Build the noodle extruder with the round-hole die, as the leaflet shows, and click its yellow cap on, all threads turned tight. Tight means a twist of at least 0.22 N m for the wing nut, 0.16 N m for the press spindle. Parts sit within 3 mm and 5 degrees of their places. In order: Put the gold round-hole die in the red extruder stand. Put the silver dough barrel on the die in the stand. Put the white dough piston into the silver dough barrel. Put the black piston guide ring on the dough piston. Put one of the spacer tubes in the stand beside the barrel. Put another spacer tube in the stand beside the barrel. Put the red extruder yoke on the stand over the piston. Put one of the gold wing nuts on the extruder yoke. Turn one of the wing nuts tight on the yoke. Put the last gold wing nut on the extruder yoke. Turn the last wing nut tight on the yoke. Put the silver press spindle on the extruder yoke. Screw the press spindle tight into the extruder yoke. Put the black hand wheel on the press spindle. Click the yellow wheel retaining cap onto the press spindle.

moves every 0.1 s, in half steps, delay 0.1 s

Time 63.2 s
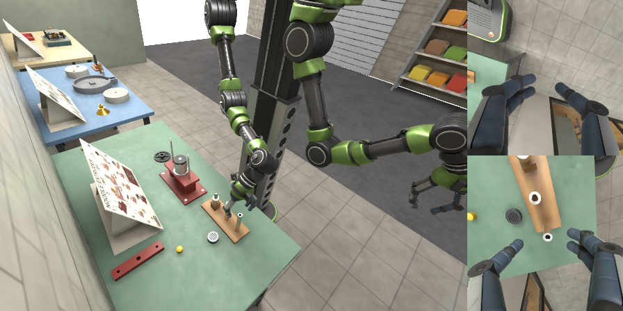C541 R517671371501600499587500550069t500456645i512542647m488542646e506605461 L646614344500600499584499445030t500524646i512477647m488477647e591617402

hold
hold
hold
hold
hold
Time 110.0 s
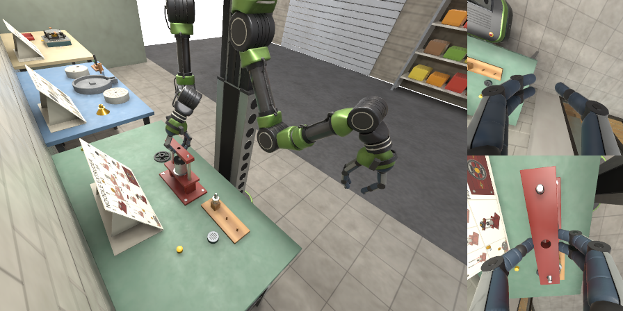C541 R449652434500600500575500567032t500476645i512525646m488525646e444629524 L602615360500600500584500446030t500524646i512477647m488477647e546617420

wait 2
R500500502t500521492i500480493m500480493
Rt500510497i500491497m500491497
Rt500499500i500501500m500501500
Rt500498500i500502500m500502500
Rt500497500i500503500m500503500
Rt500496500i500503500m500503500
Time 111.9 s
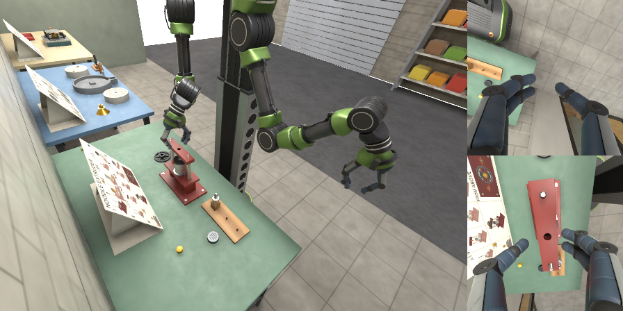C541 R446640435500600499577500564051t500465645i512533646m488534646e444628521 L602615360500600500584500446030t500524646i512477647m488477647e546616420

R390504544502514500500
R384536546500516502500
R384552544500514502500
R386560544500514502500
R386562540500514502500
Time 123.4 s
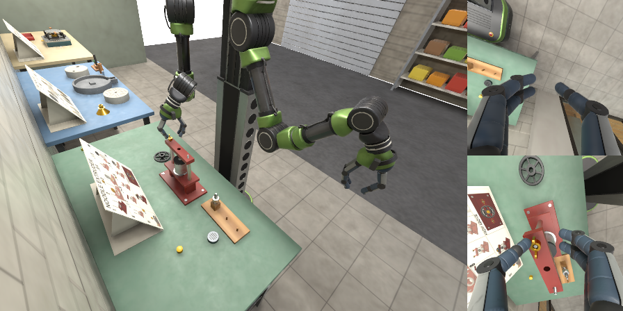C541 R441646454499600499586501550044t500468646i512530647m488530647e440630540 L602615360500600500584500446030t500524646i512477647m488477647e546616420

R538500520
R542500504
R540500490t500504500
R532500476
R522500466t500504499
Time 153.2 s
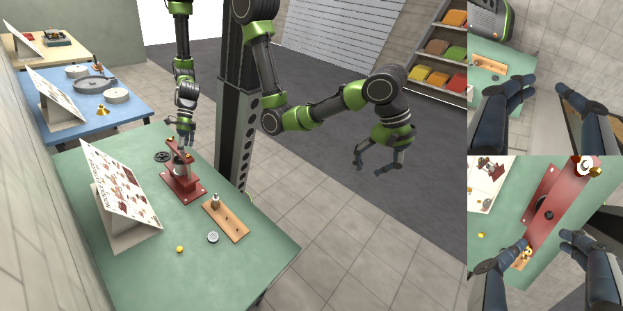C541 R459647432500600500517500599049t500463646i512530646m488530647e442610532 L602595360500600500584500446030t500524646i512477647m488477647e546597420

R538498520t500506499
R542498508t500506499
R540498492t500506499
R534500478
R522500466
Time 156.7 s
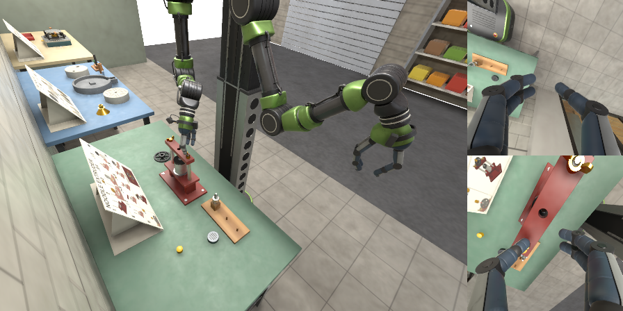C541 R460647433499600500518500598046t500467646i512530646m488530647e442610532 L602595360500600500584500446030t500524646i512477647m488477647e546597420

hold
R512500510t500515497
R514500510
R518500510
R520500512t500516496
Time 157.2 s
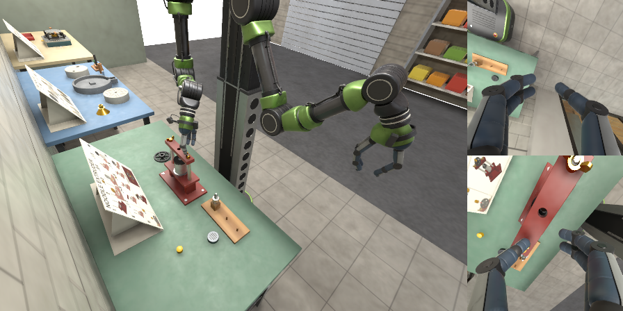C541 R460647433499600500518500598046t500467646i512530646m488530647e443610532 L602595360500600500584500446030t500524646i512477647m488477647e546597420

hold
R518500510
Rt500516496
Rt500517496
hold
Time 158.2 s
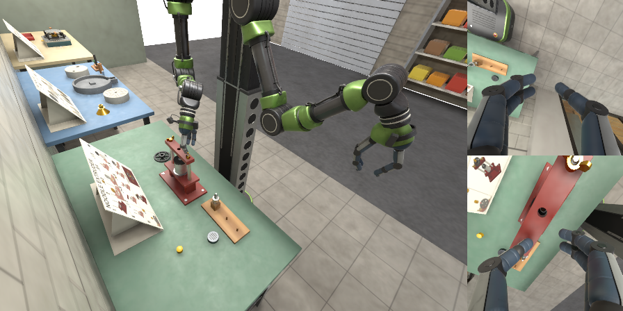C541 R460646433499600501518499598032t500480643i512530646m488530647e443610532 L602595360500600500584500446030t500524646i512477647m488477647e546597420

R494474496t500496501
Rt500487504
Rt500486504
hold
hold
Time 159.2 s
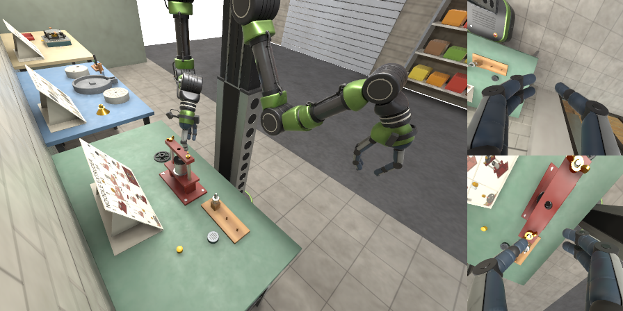C541 R464639427500600501513499599057t500462646i512537646m488536647e445609524 L602595360500600500584500446030t500524646i512477647m488477647e546597420

R576536426498484500500
R578546424498482500500
R578550426498482498500
R578552426498482498500
R576558428498484498500
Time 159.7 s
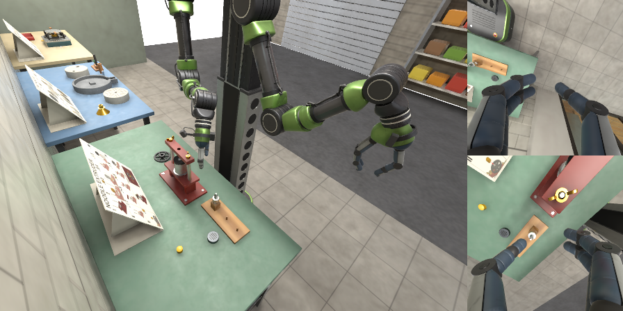C541 R481648410499600501499499600059t500462646i512537646m488537647e452604508 L602595360500600500584500446030t500524646i512477647m488477647e546597420

R566572436498484498500
R554586448498482498500
R538596464498482498500
R524596480498484498500
R512584492498488498500
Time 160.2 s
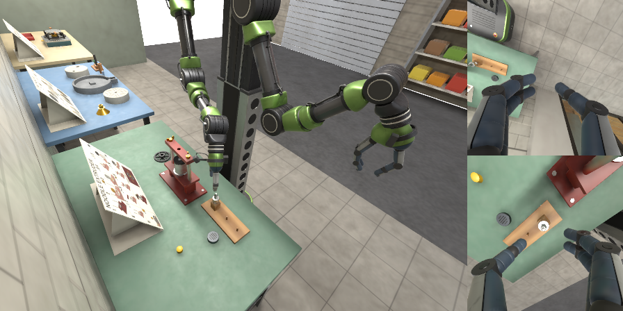C541 R493667399500600501487499599059t500461646i512537646m488537647e458598496 L602595360500600500584500446030t500524646i512477647m488477647e546597420

R504568498498490500500
R500540502
R500520504
hold
hold
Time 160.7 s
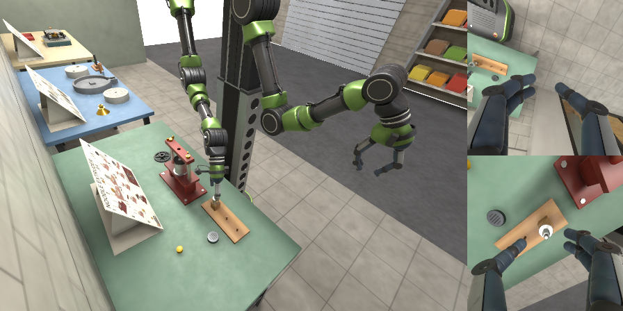C541 R493676399499600501482499598059t500461646i512537646m488537647e459596493 L602595360500600500584500446030t500524646i512477647m488477647e546597420

R500498502
R500500502t500504500i500496500m500496500
R502516502498500498500t500505500i500495500m500495500
R504536504t500505500
R504554504t500505500i500495500m500495500
R502558502498500500500t500505500i500495500m500495500
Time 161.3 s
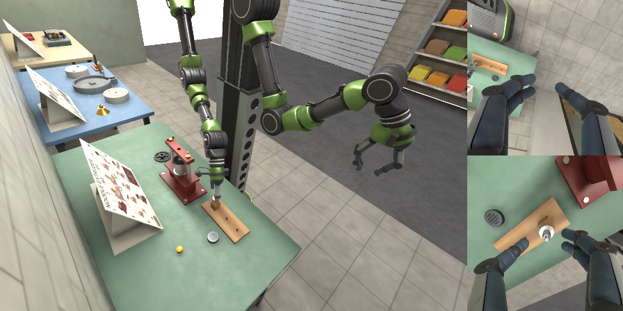C541 R494682399500600500482500598049t500467646i512533646m488532647e460595491 L602595360500600500584500446030t500524646i512477647m488477647e546597420

R500552502t500505500i500495500m500495500
R500538502t500505500i500495500m500495500
R500522504t500505500i500495500m500495500
Rt500505500i500495500m500495500
Rt500505500i500495500m500495500
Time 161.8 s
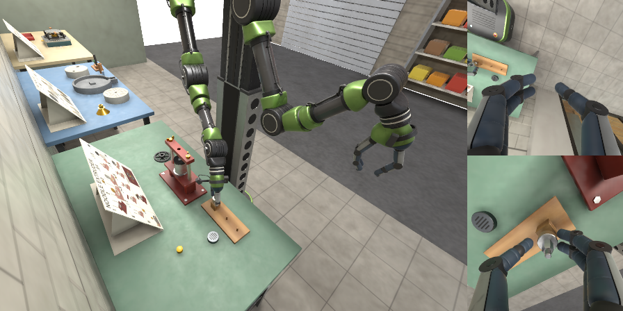C541 R494690399500600499482501598034t500474646i512525647m488525647e462590486 L602595360500600500584500446030t500524646i512477647m488477647e546597420

Rt500505500i500495500m500495500
Rt500505500i500495500m500495500
Rt500505500i500495500m500495500
Rt500501500i500499500m500499500
Rt500505498i500497499m500497499
Rt500509496i500494497m500494497
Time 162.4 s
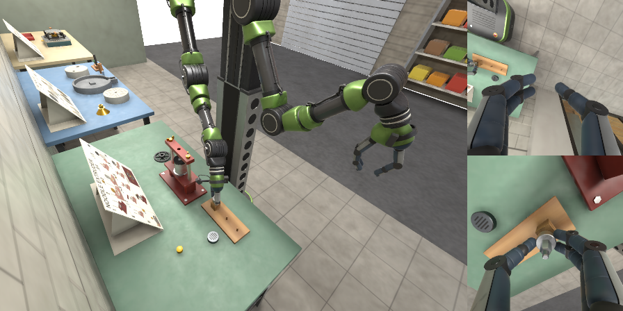C541 R494690399500600499482501598026t500478646i512522647m488521647e462591486 L602595360500600500584500446030t500524646i512477647m488477647e546597420

Rt500512496i500492497m500492497
Rt500510496i500491497m500492497
Rt500510497m500491498
hold
R500494502
hold
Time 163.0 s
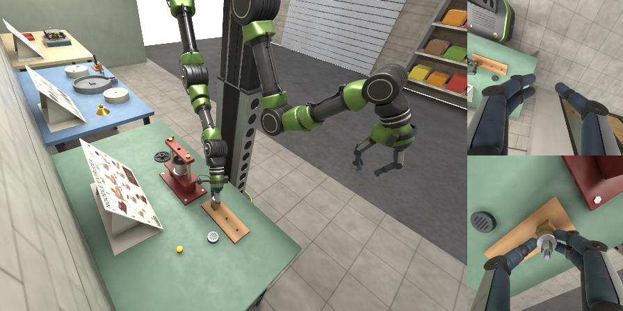C541 R494690399500600499482501598024t500480645i512521646m488520647e462591486 L602595360500600500584500446030t500524646i512477647m488477647e546597420

hold
hold
R500472504
R500442504
R498410506500504500500
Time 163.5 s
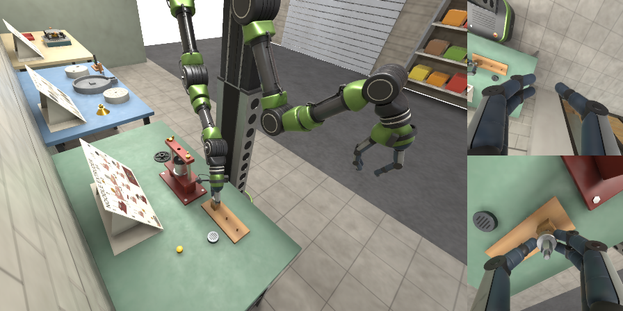C541 R494686398500600499482501598024t500480645i512521646m488520647e461593489 L602595360500600500584500446030t500524646i512477647m488477647e546597420

R498388506500508500500
R496372510500514500500
R494364514500518500500
R490364524502522500500
R484368534502522500500
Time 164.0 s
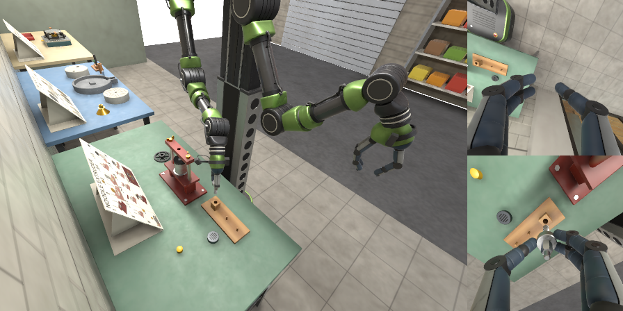C541 R493659400501600499493501600024t500480645i512521646m488520647e458599499 L602595360500600500584500446030t500524646i512477647m488477647e546597420

R474378552502522500500
R464392572502522502500
R450414590502522502500
R436434602502522502500
R420448600502524500500
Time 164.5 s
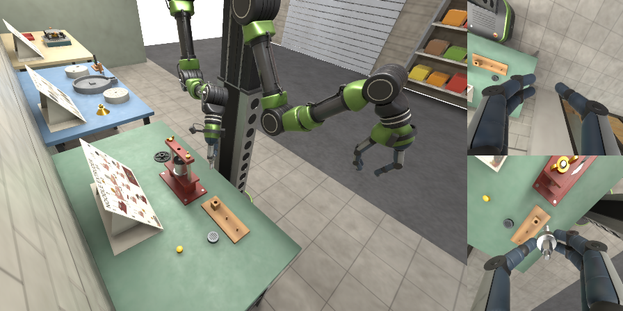C541 R484637416500600499509501600024t500480645i512521646m488520647e453605511 L602595360500600500584500446030t500524646i512477647m488477647e546597420

R406454590502524500500
R394456574502522500500
R384458560502522502500
R380470545502522502500
R386486536502520502500
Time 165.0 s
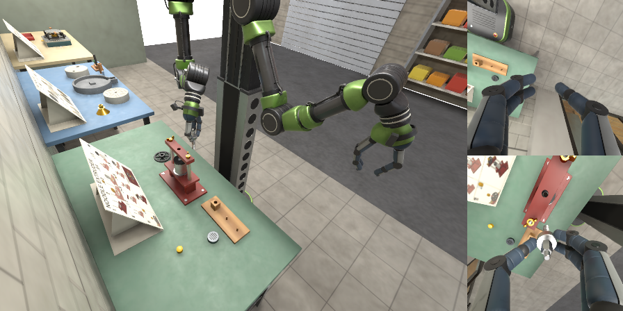C541 R461628431501600499526501597024t500480645i512521646m488520647e445609524 L602595360500600500584500446030t500524646i512477647m488477647e546597420

R414514526502516502500
R446534518502512502500
R476534510
hold
R498504502
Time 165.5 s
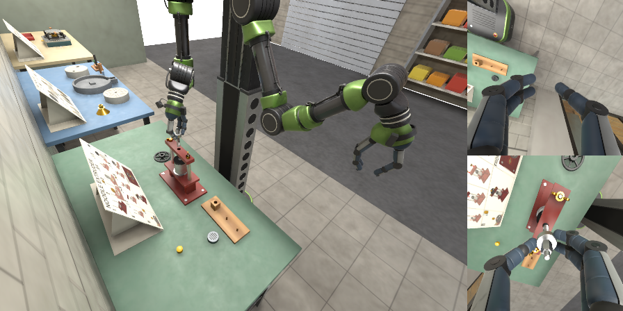C541 R449632434500600500534500594024t500480645i512521646m488520647e442610530 L602595360500600500584500446030t500524646i512477647m488477647e546597420

hold
hold
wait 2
R500500504
hold
hold
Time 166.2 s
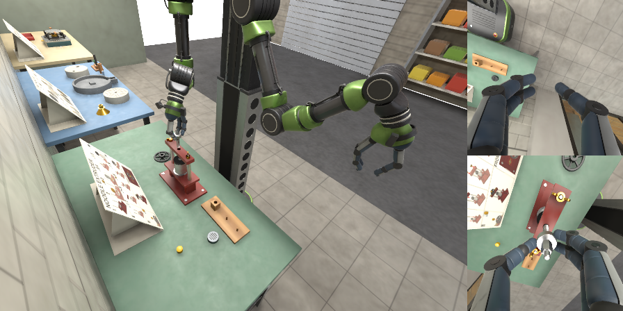C541 R449633434500600500534500594024t500480645i512521646m488520647e442610530 L602595360500600500584500446030t500524646i512477647m488477647e546597420

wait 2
R500502502
R500508502
R500512504
R500512504t500509497m500491496
R500512504
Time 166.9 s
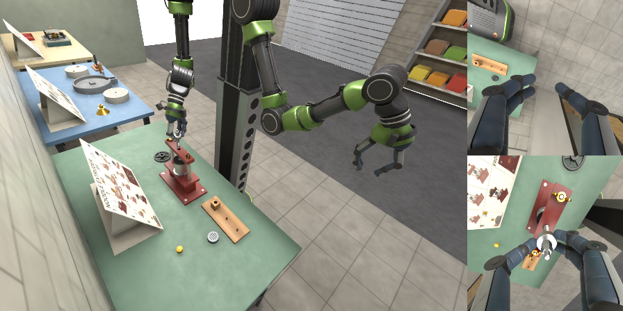C541 R449635434500600500534500594024t500480645i512521646m488520647e442610531 L602595360500600500584500446030t500524646i512477647m488477647e546597420

R500512502
R500512502
hold
R500498504
hold
hold
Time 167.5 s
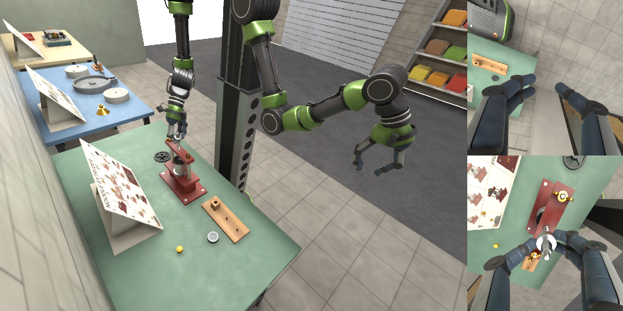C541 R450637434500600500533500594024t500479645i512521646m488520646e442610531 L602595360500600500584500446030t500524646i512477647m488477647e546597420

hold
hold
hold
R500498504500506500500
R500500504500540498500
R498500504500576498500
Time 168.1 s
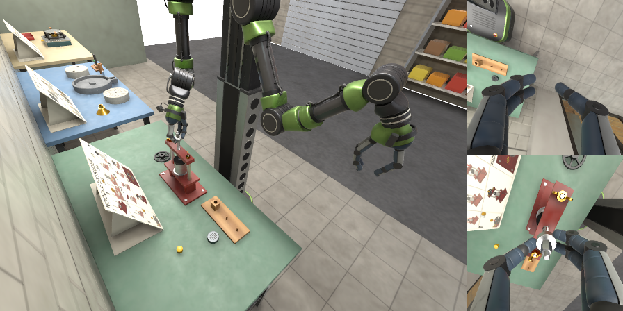C541 R449637434500600500540500592024t500479645i512520646m488520646e442610531 L602595360500600500584500446030t500524646i512477647m488477647e546597420

R498500504500602500500
R498500504500606500500
R500500504500576502500
hold
R500498504
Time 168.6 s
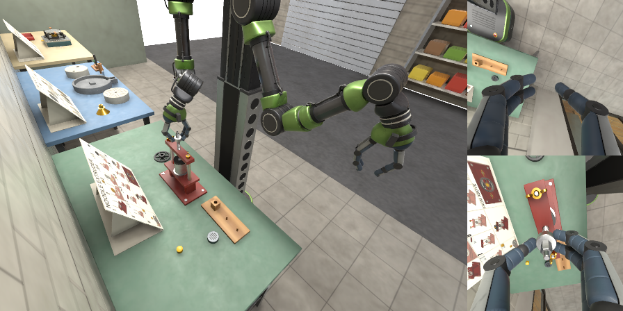C541 R449637434500600500586500552024t500479645i512520646m488520646e444609523 L602595360500600500584500446030t500524646i512477647m488477647e546597420

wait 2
Rt500508498i500494499m500494499
Rt500503500i500498500m500498500
Rt500499500i500501500m500501500
R500500504t500498500i500502500m500502500
Rt500497500i500503500m500503500
Rt500496500i500504500m500504500
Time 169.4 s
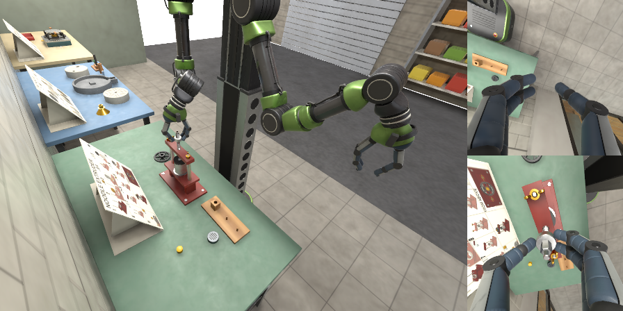C541 R449637434500600500586500551028t500477645i512522646m488522646e445609523 L602595360500600500584500446030t500524646i512477647m488477647e546597420

Rt500487500i500512500m500513500
Rt500480500i500520500m500520500
Rt500474500i500526500m500526500
Rt500475500i500526500m500526500
hold
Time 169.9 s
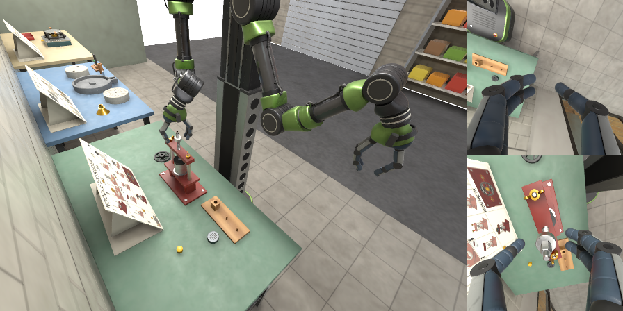C541 R449637434500600500586500551080t500450646i512548647m488548647e445609523 L602595360500600500584500446030t500524646i512477647m488477647e546597420

hold
hold
Rt500498500
R504498506
R528498518
R552498532
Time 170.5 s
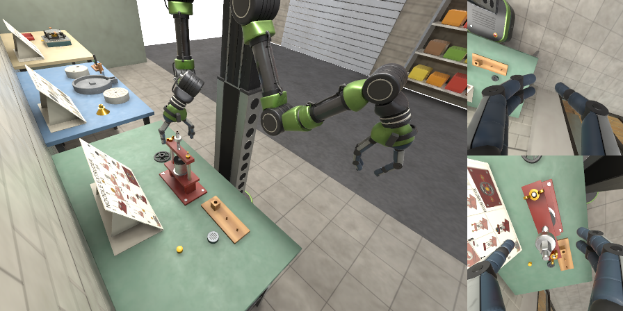C541 R451637435500600500586500551100t500441646i512557647m488557647e445609524 L602595360500600500584500446030t500524646i512477647m488477647e546597420

R548498530
R528498520
hold
hold
hold
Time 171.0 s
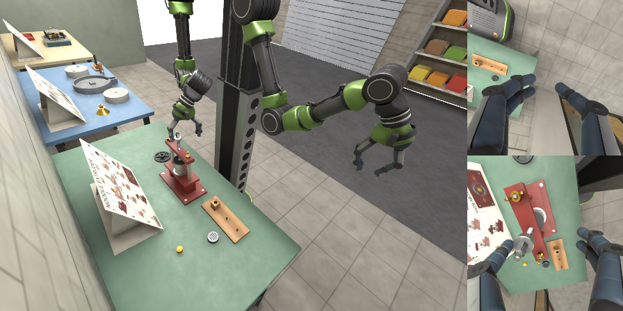C541 R457637439500600500586500551100t500441646i512557647m488558646e445609525 L602595360500600500584500446030t500524646i512477647m488477647e546597420

R508500520
R516502536
R518502544
R516502542502502498500t500504500
R520502534t500508501
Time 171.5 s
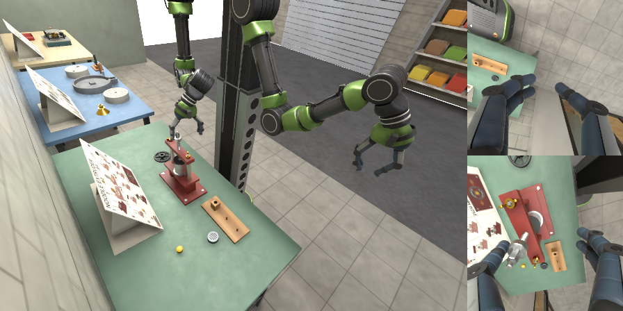C541 R459637444500600500586500550107t500433644i512557647m488558646e444610530 L602595360500600500584500446030t500524646i512477647m488477647e546597420

R524500522t500510502
R528502508500498500500t500510502
R530502496t500510502
R528502484
R526500474
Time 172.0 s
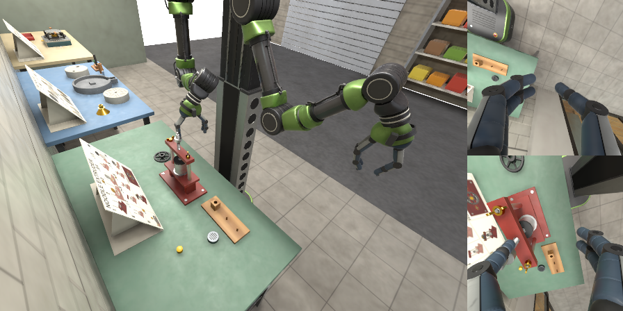C541 R464638447500600501587500549094t500446646i512557647m488558646e445609529 L602595361500600500584500446030t500524646i512477647m488477647e546596420

R518502464
R510502462t500497499
R500502464t500494499
R490502470t500491499
R482502476t500489499
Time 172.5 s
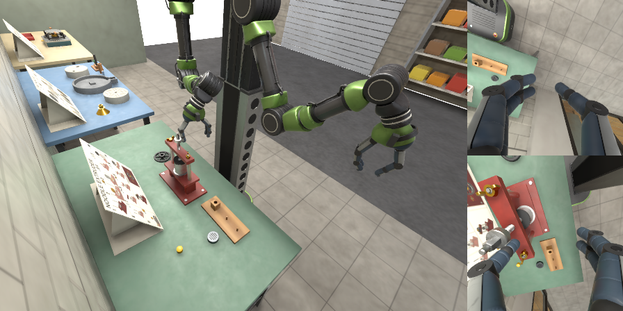C541 R466638439500600501586499550090t500450646i512557647m488558646e448608523 L602595360500600500584500446030t500524646i512477647m488477647e546597420

R476502484t500488498
R472502496t500487498
R470502506t500488497
R470502518t500490498
R474502530
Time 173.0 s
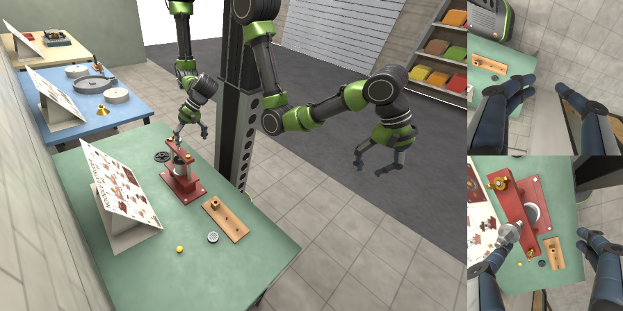C541 R462639437501600501586499551105t500435644i512557647m488558646e447609524 L602596360500600500584500446030t500524646i512477647m488477647e546597420

R480502536t500499500
R490502540t500503501
R500502538t500506501
R508502534t500508502
R514502528t500510502
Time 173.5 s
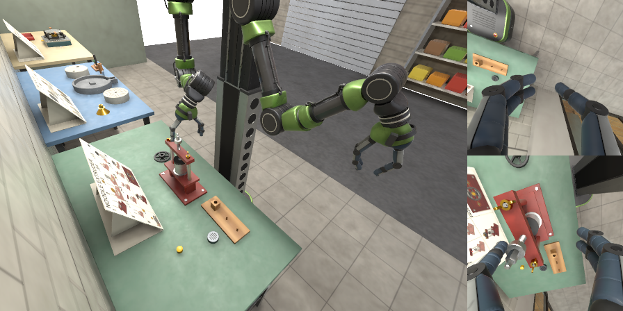C541 R459640445500600501586499550109t500432643i512557647m488558646e444610530 L602595360500600500584500446030t500524646i512477647m488477647e546597420

R520502520t500512503
R526502510t500513503
R530502498t500513503
R530502484t500510502
R528502474t500506501
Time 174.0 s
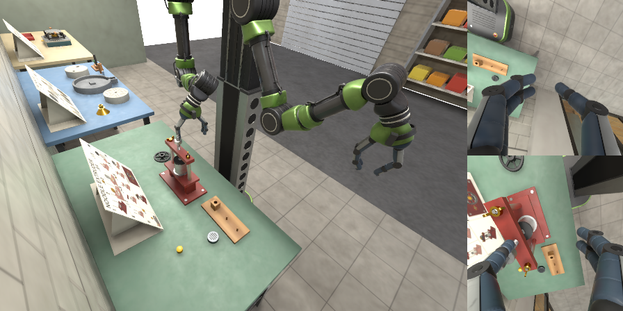C541 R463640447500600501587500549095t500445646i512557647m488558646e445610530 L602595361500600500584500446030t500524646i512477647m488477647e546596420

R520502464t500502500
R510502462t500498499
R498502466t500495499
R490502470t500492499
R482502480t500491499
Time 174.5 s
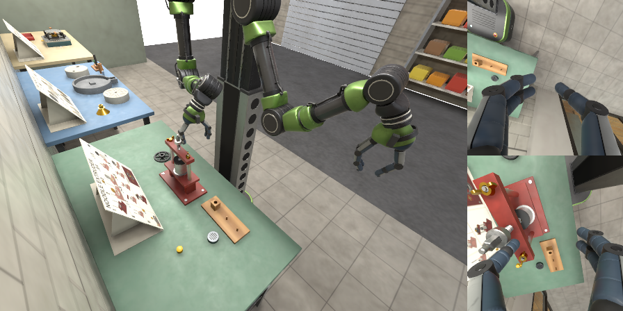C541 R466641439501600501586499550090t500450646i512557647m488558646e447609524 L602596360500600500584500446030t500524646i512477647m488477647e546597420

R478502486t500489499
R472502496t500488498
R470504506t500488498
R470504518t500489498
R472502530
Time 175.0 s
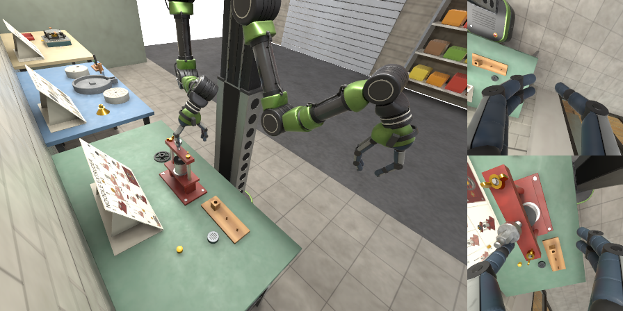C541 R462641437501600501586499552104t500437645i512557647m488558646e446609524 L602596360500600500584500446030t500524646i512477647m488477647e546597420

R480502538
R490502542t500502500
R500502540t500505501
R508502536t500508502
R516502528t500510502
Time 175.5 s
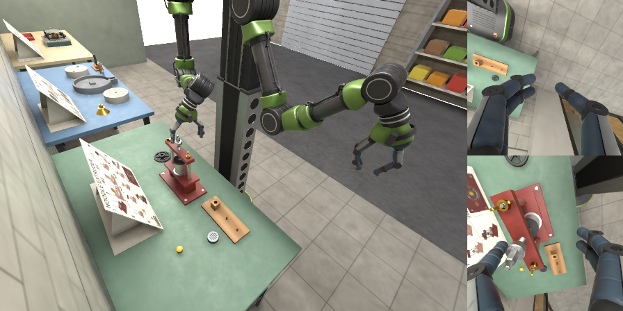C541 R459642445501600500586499551109t500431643i512557647m488558646e444610531 L602595360500600500584500446030t500524646i512477647m488477647e546597420

R522502520t500512502
R526502510t500513502
R530502498t500513503
R530500484t500511502
R528500474
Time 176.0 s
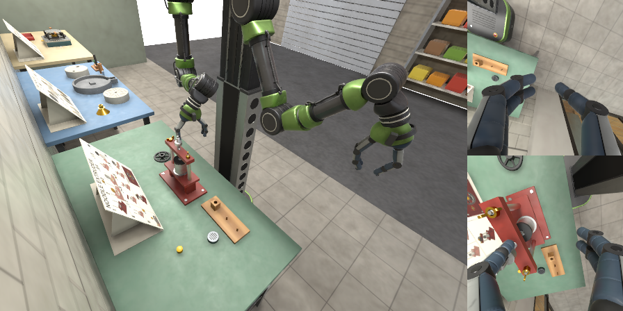C541 R463643447500600501587500549095t500446646i512557647m488558646e445610531 L602595361500600500584500446030t500524646i512477647m488477647e546596420

R520502464t500502500
R510504464t500497500
R498502468t500494500
R490502472t500492500
R482502480t500491499
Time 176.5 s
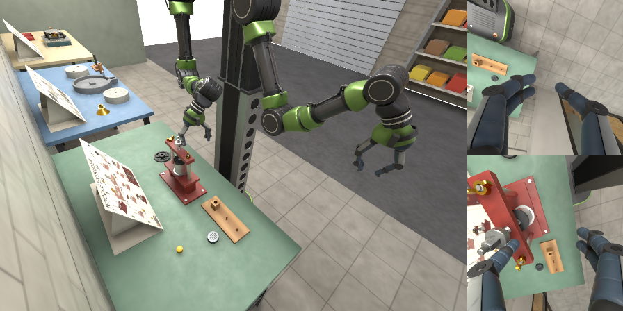C541 R466643439501600501586499551091t500449647i512557647m488558646e447609524 L602595360500600500584500446030t500524646i512477647m488477647e546597420

R478502486t500489498
R472502496t500488498
R470502506t500488498
R470502520t500490498
R474502530
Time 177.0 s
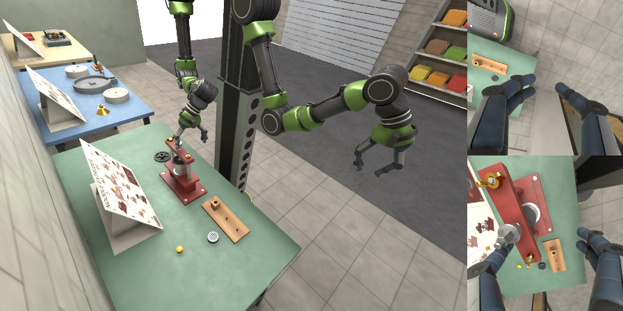C541 R462644437501600501586499551104t500436645i512557647m488558646e446609525 L602596360500600500584500446030t500524646i512477647m488477647e546597420

R482502538t500499499
R490502540t500503500
R500502540t500506501
R508502536t500508502
R516502530t500510503
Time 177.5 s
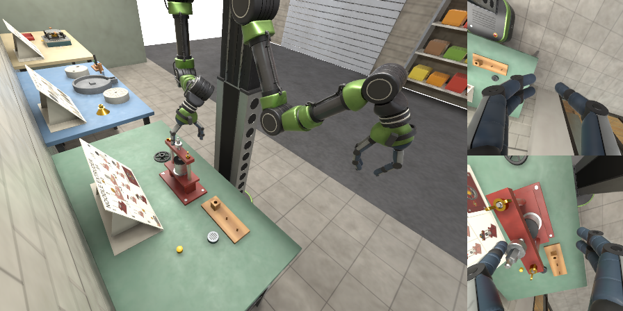C541 R459645444501600501586499551109t500431643i512557647m488558646e444610531 L602595360500600500584500446030t500524646i512477647m488477647e546597420

R522502524t500512503
R528502512t500514503
R530502500t500514503
R530502484t500512502
R526500474
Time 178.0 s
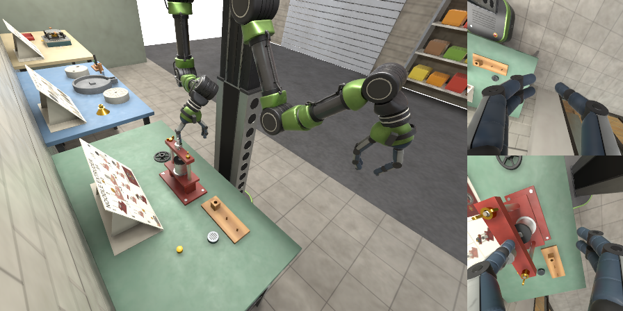C541 R464645447500600501587500549094t500446646i512557647m488558646e444610531 L602595361500600500584500446030t500524646i512477647m488477647e546596420

R520502466t500502500
R510502466t500498500
R498502468t500495500
R490502472t500493499
R484502478t500491499
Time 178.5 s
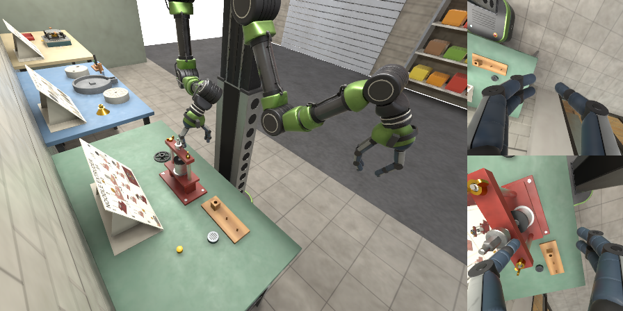C541 R466646439501600501586499550090t500451647i512557647m488558646e447609525 L602595360500600500584500446030t500524646i512477647m488477647e546597420

R478502486t500489498
R474502496t500488498
R470502506t500488498
R470502520t500489498
R474502530
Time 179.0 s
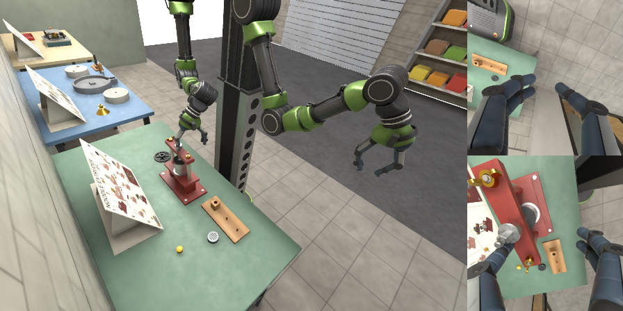C541 R462646437501600501586499551103t500437645i512557647m488558646e446609525 L602596360500600500584500446030t500524646i512477647m488477647e546597420

R484502528
Rt500502500
Rt500504501
Rt500506502
Rt500508502
